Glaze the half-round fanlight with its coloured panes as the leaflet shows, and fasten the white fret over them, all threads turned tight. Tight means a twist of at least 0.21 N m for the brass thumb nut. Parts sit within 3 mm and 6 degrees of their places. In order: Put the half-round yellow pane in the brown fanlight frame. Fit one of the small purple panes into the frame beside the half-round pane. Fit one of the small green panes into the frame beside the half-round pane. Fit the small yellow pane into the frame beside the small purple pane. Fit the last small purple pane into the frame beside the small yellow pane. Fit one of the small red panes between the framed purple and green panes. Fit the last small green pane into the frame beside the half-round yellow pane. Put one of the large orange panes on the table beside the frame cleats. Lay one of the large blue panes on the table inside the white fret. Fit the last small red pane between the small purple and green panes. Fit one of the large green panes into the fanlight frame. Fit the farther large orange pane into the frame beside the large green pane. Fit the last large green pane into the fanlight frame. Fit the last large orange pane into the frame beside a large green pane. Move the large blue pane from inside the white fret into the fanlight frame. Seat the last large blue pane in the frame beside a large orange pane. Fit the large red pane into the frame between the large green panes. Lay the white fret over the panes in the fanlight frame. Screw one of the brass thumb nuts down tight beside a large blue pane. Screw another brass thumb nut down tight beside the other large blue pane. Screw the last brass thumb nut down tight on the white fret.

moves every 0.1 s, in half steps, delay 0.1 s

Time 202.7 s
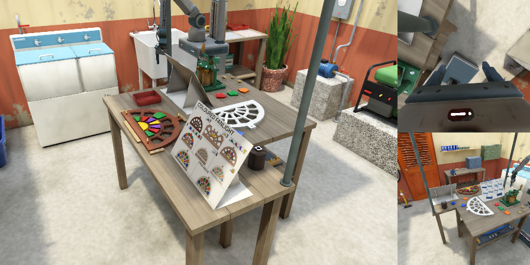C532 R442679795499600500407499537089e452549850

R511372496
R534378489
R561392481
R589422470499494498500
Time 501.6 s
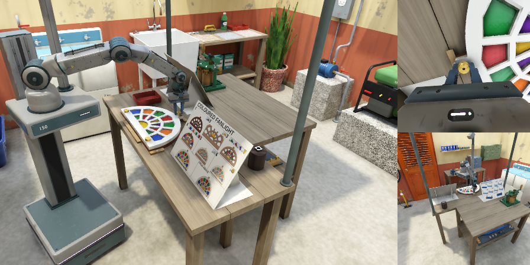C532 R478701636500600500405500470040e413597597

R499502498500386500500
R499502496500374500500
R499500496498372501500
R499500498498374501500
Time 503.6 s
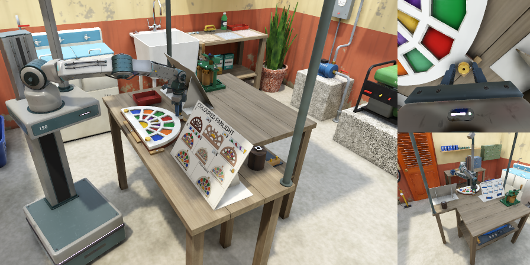C532 R478702635500600500514500599040e419611578

hold
hold
R500500500500550500474
R500500500500600500500
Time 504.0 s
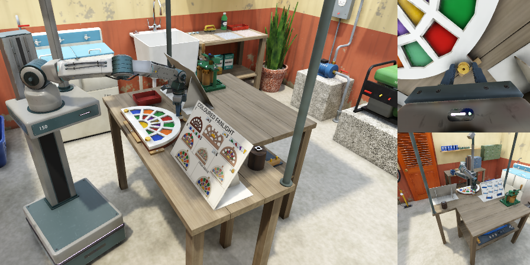C532 R478702635500600500521500598027e419611578

R501500502501626498500
R501500502501626498500e499488509
R501498502501626498500
R501498502500628500500
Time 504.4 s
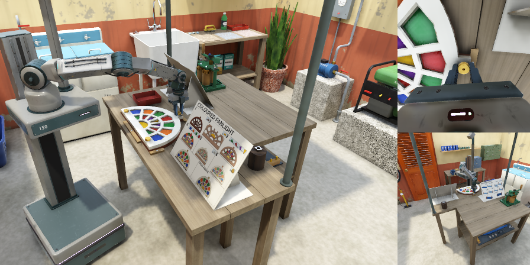C532 R478702635500600500589500546027e418608580

R501498502502628499500
R501498502501626498500
R501498502499626498500e494484514
R501498502499626498500
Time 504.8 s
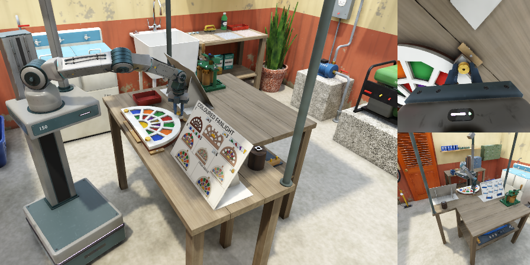C532 R478702635500600500591500459027e417605584

R501498502501628498500
R501498502501628498500
R501498502501626498500
R501498502501626498500e495486516
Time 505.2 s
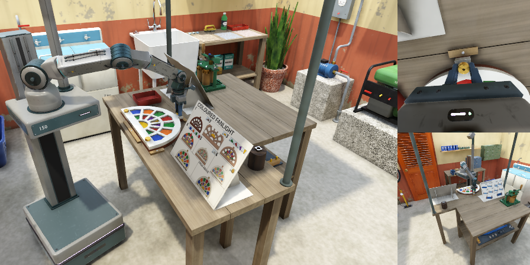C532 R478702635500600500525500403027e416601588

R501498502501626498500
R499496504502626499500
R499496504502626499500
R499496504502626499500
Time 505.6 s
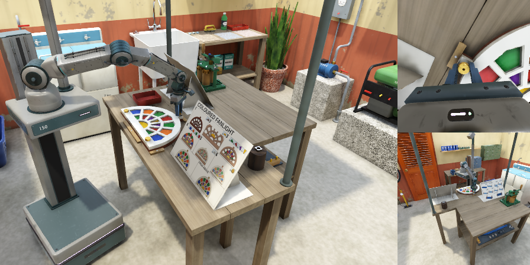C532 R478702635500600500441500419027e415599592

R499496504502626499500
R500496506501610498513
R500496506499528498500
R501496504500438500500e507508481
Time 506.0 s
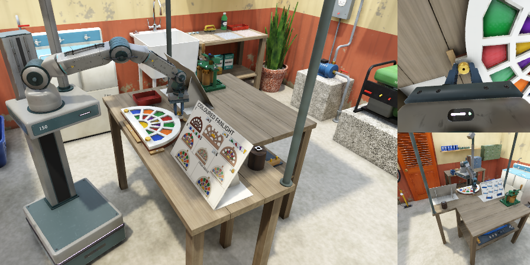C532 R478702636500600500405500470040e413597597

R501502496501386502500
R500502494500374500500
R499500498500372500500
R498500501498374501500
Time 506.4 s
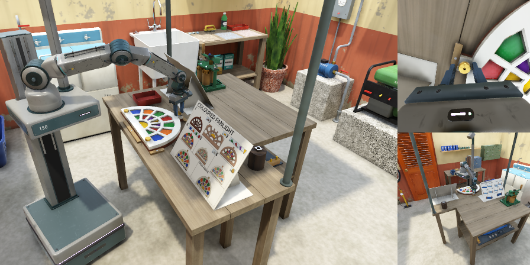C532 R478702636500600500459500409040e415599591

R501500496498374501500
R499500498498374501500
R499500498501374502500e509518474
R499500502499374502500
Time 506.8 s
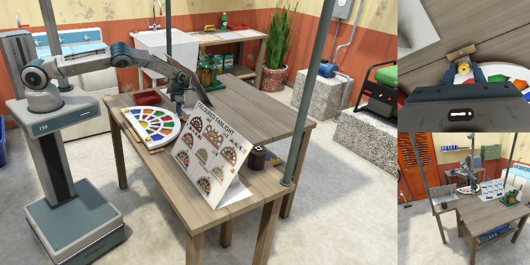C532 R478702635500600500544500410040e417602587

R500502500498374501500
R498500501500374500500
R499500498501374502500e505520475
R499500498499374502500
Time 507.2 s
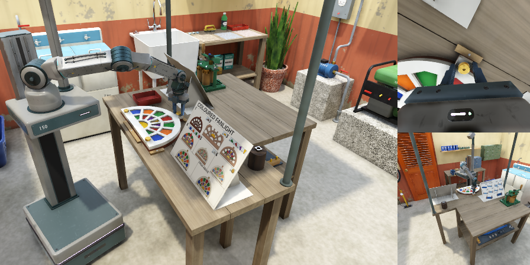C532 R478702635500600500597500478040e418605583

R500502500498372501500
R500500500500372500500
R499500498501374502500
R500500500501374502500e502516485
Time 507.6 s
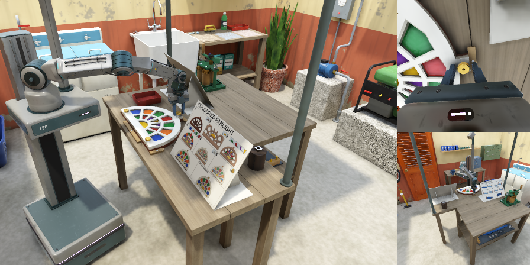C532 R478702635500600500578500562040e418609580

R500500500500374500500
R498500499500382500500
R499500498500422500500
hold
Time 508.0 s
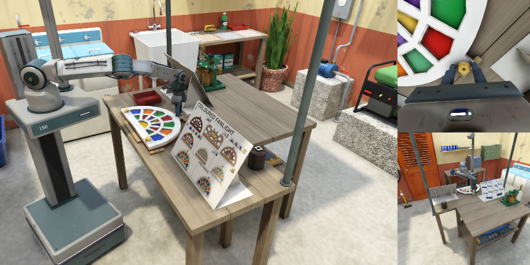C532 R478702635500600500513500599040e419611578

hold
hold
R498498501500550500474e501500502
R499498502500598500500
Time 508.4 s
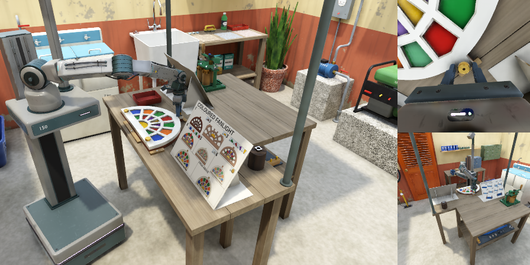C532 R478702635500600500513500599035e419611578

R501498502499624498500
R501498502499626498500
R501498502499628498500e498488513
R501498502502628499500
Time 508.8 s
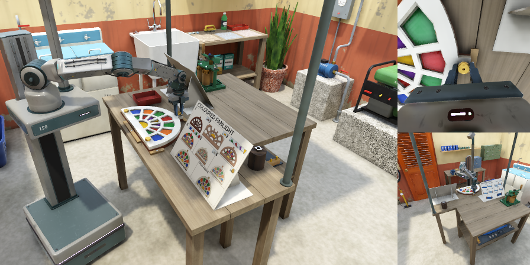C532 R478702635500600500589500545027e418608581

R501498502501626498500
R501498502501626498500
R501498502499626498500
R501496502501626498500
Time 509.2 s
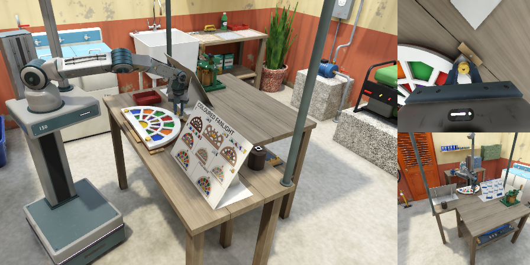C532 R478702635500600500591500459026e417605584

R501496504501626498500e496486514
R501496504501628498500
R501496504502628499500
R501496504502626499500
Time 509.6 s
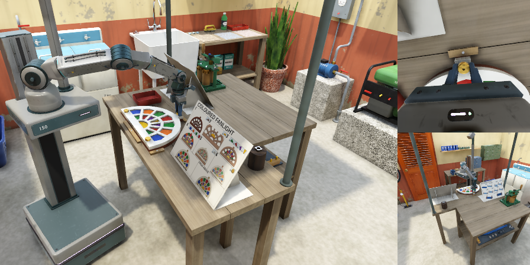C532 R478702635500600500525500403026e416602587

R501496504501626498500
R501496504501626498500
R501496504501626498500
R501496504502626499500e491488519
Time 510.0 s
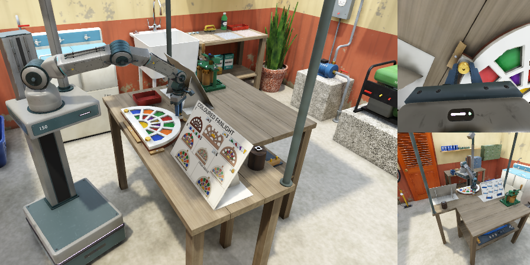C532 R478703635500600500441500419026e415599592

R502496506502628499500
R502496506501612498513
R501496504499528498500
R501496504500436500500
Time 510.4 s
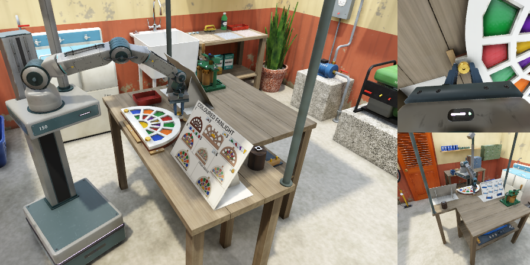C532 R478702636500600500404500471039e413597596

R499502496501384502500e510512470
R499500496500374500500
R499500498500374500500
R500498500498374501500
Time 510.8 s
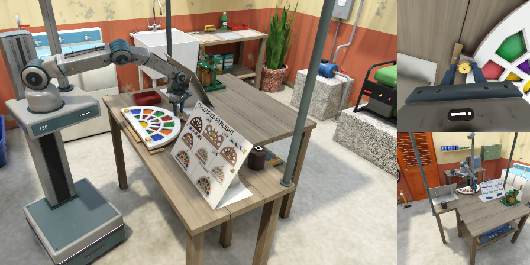C532 R478702636500600500458500409039e415599591

R501500498498374501500e509518474
R499500498498374501500
R499502498499374502500
R498500501501372502500
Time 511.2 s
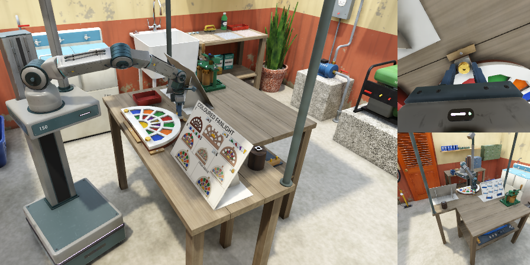C532 R478702635500600500544500410039e417603587

R498502501501372502500
R500500500500374500500
R500500500498374501500e505520482
R499500498498374501500
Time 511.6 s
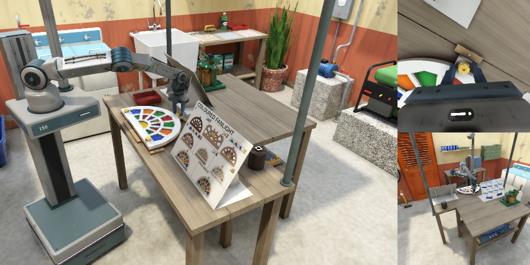C532 R478702635500600500598500478039e418606583

R499500498501374502500
R499500498501374502500
R500502500500374500500
R500500500500374500500e504518486
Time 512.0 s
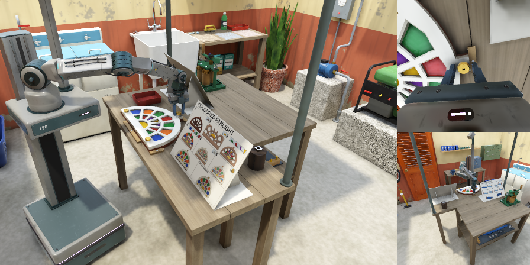C532 R478702635500600500579500562039e418609580

R498500501498374501500
R499500498498382501500
R498500501500422500500
hold
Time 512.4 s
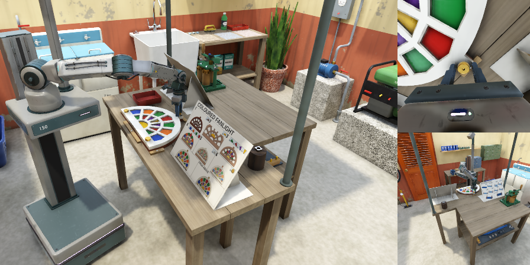C532 R478702635500600499517501599039e419611579

R500500500500494500500
hold
hold
R499500498502550499474
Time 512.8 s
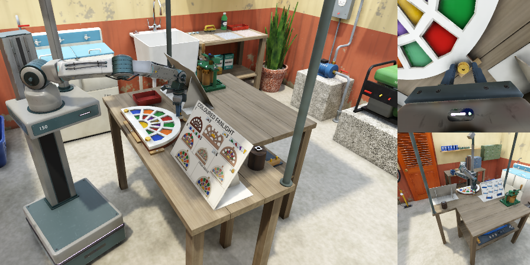C532 R478702635500600500511500599039e419611578

R499498498502600499500e501494504
R500498500500626500500
R501498502499626498500
R500498500499626498500
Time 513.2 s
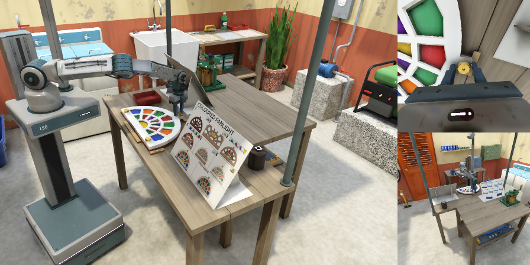C532 R478702635500600500570500572039e419610579

R500498500501626498500
R500498500502626499500e499488511
R500498500502626499500
R500498500502628499500
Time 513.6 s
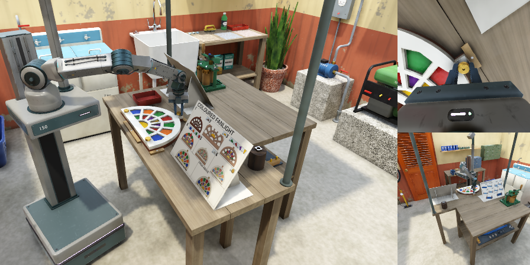C532 R478702635500600500598500480025e418606582

R500498500499628498500
R501498502499626498500
R501498502501626498500e497488518
R501498502501626498500
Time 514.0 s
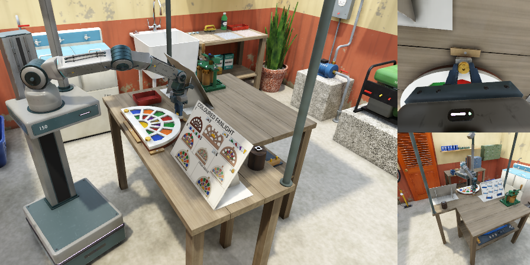C532 R478702635500600500546500411025e417603586

R501498502501626498500
R501498502501626498500
R501498502501626498500
R501498502502626499500
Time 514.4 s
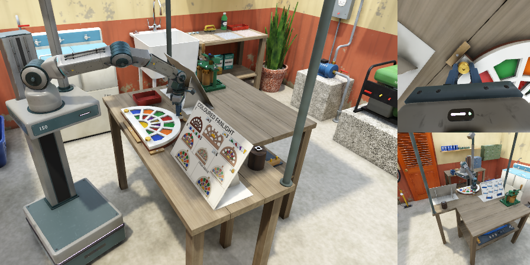C532 R478702635500600500460500408025e415600591

R501496502502626499500e493488519
R501496504501626498500
R501496504501610498515
R501496504499528498500
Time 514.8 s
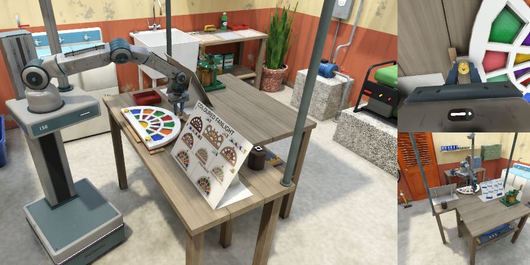C532 R478702635500600500405500469041e414598595

R499500498500438500500
R499502496500386500500
R499502496500374500500e511512467
R500500500498372501500
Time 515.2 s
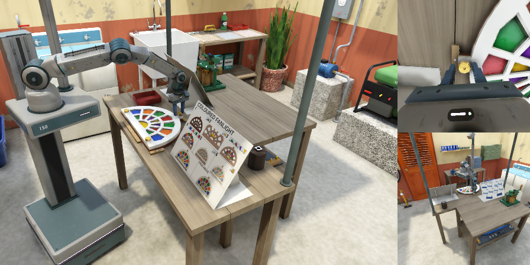C532 R478702635500600500439500421040e415599592

R501500498498374501500
R499500498498374501500
R498500499498374501500
R499500498499374502500e508520477
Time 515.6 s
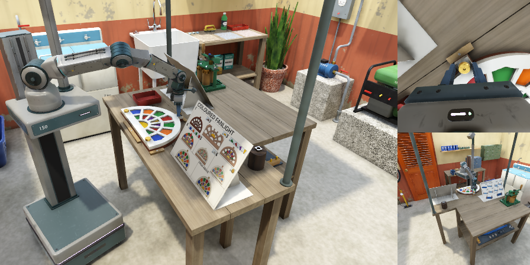C532 R478702635500600500523500403040e416601588

R500500500499374502500
R499502498501374502500
R500500500500374500500
R499502498500374500500
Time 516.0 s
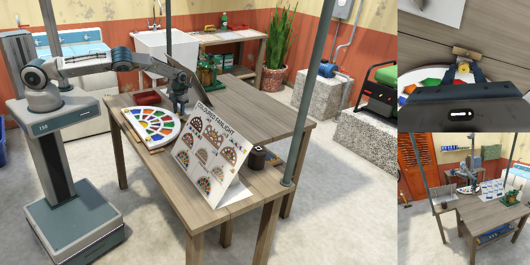C532 R478702635500600500590500457040e418605583

R500500500498372501500e504522480
R500500500498372501500
R499500498501374502500
R500500500501374502500
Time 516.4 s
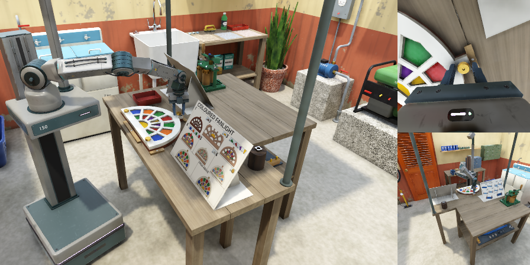C532 R478702635500600500590500543040e418609580

R499500498500374500500
R500500500500374500500
R500500500500382500500
R498500501498422501500e500510494
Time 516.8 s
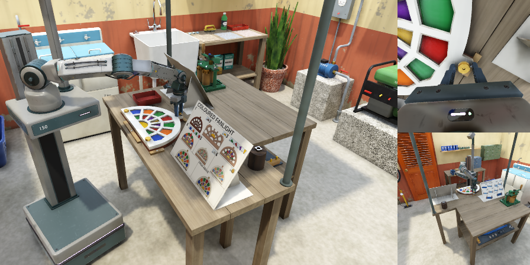C532 R478702635500600500525500597040e419611578

hold
R499500498500494500500
hold
R500500500
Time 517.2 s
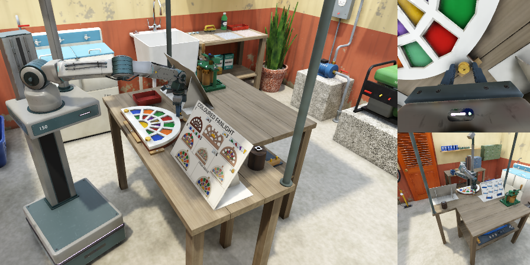C532 R478702635500600500511500599040e419612578

R498500501500510500474
R498498501500550500500
R500498500500596500500
R500498500499622498500e499490509
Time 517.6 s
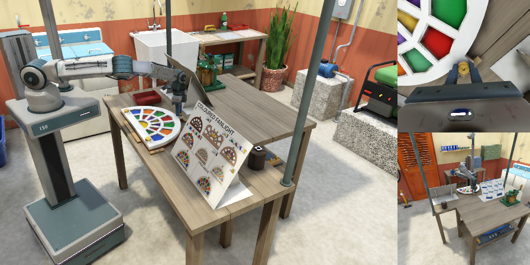C532 R478702635500600500542500591027e419611579

R500498500499626498500
R500498500501626498500
R501498502501626498500
R501498502502626499500
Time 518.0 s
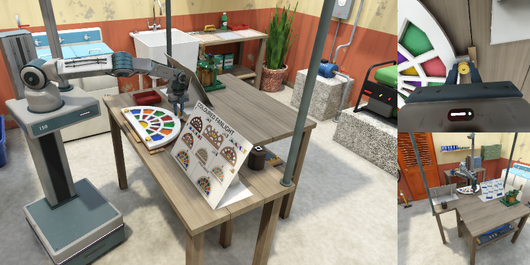C532 R478702635500600500597500524026e418608581

R501496502502626499500
R500496500499628498500e496484514
R500496500499628498500
R500496500499626498500
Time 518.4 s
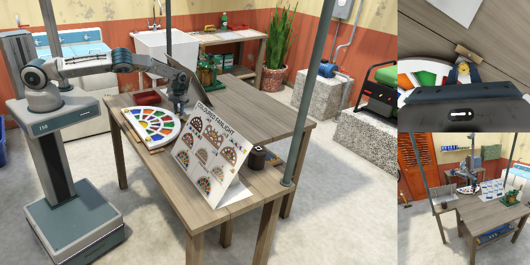C532 R478702635500600500586500449025e418605583

R498496501501626498500
R498496501501626498500
R499496502499626498500
R499496502500626500500e492488521
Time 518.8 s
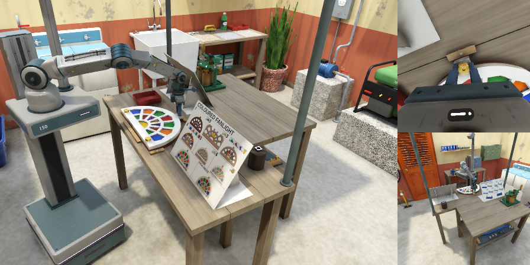C532 R478703635500600500504500400025e416601588

R499496502502628499500
R499496502501628498500
R499494504501626498500
R499494504502626499500
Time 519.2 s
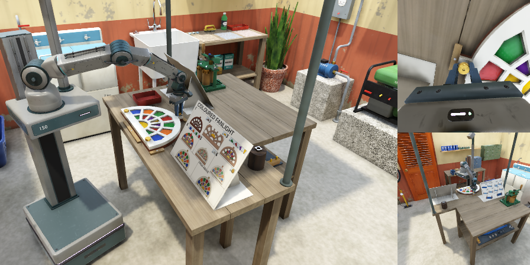C532 R478703635500600500432500427025e415600592

R499494504502610499515e493490517
R499494504502528499500
R499494504500436500500
R499502496498384501500
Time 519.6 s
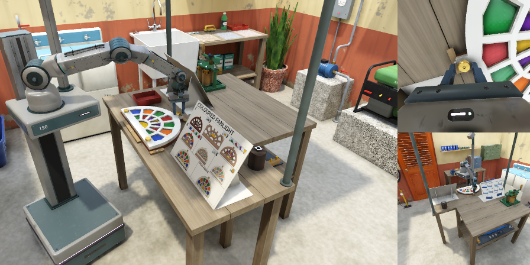C532 R478702636500600500407500464040e414598595

R501502498500374500500
R501500496500374500500e512514471
R499500496500374500500
R499502496498374501500
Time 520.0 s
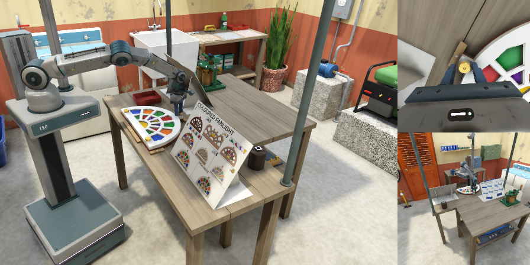C532 R478702635500600500479500402040e416600589

R500500500498374501500
R500500500498374501500
R500500500501374502500e508520477
R498502501499374502500
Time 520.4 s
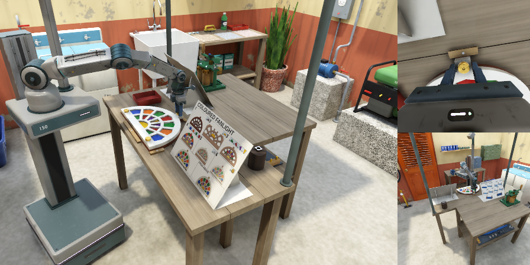C532 R478702635500600500563500422040e417603585

R500500500498374501500
R498500501500372500500
R499500498501374502500e504518480
R499500498499374502500
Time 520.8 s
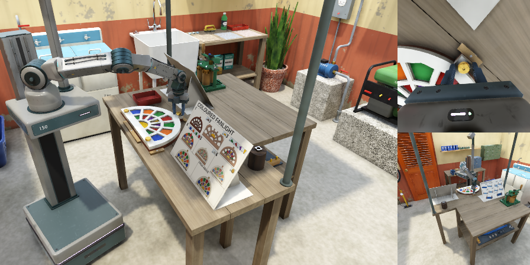C532 R478702635500600500600500500040e418607582

R500500500498374501500
R498500501500372500500e507518488
R500500500500382500500
R501500498500424500500
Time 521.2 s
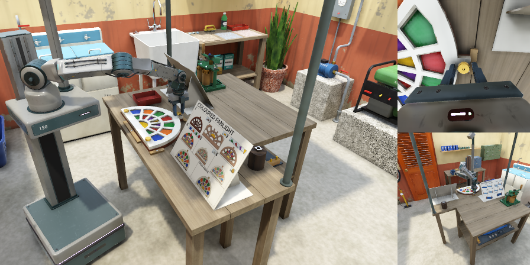C532 R478702635500600500564500577040e419610579

R500500500500468500500
hold
hold
R500500500500550500474
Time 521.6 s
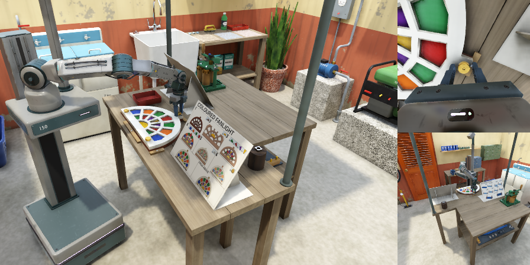C532 R478702635500600500553500585040e419610579

R500498500500600500500
R501498502501626498500e497484509
R500498500501626498500
R501496502501626498500
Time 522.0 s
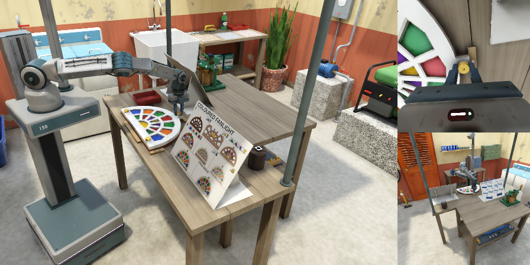C532 R478702635500600500597500524027e418608581

R501496502500626500500
R501496502500628500500e494486514
R501496502501628498500
R501496502501628498500
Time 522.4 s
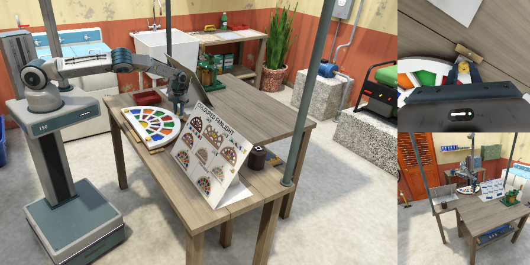C532 R478703635500600500580500440027e417605584

R500500500500494500500
hold
hold
hold
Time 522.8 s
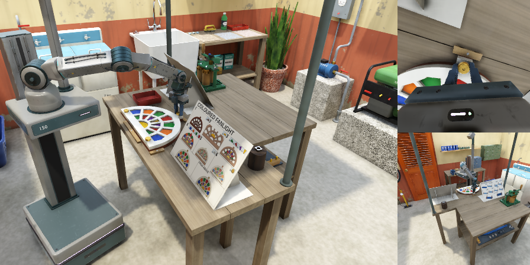C532 R478702635500600500581500442027e417605584

hold
R498500499500508500500
R498500499500514500500
R498500499500516500500
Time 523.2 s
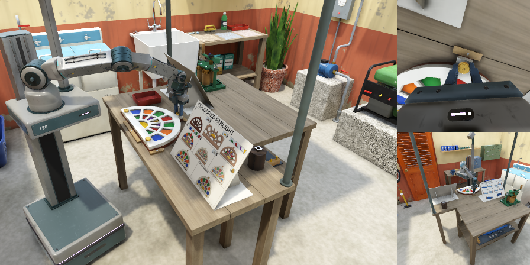C532 R478702635500600500579500439027e417604584

R498500501500516500500
R500500500500518500500
R500500500500518500500
R500500500500516500500
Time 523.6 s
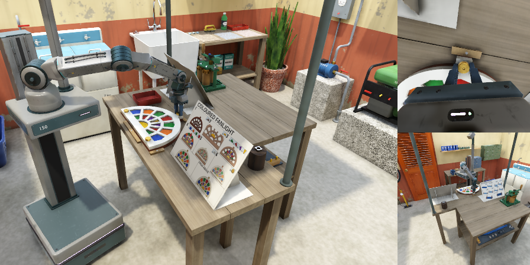C532 R478702635500600500571500430026e417604585

R500500500500516500500
hold
hold
hold
